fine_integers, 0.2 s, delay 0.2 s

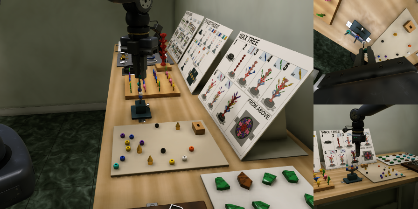R 553 30 161, 0 -1 -100, 40 -92 1, 12. Base. Camera 102 -608 420, 57 70 -43, 77 -63 -1
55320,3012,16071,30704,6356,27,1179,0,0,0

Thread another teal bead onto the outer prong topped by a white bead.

55491,3843,15521,30738,6361,48,0,18,2,0
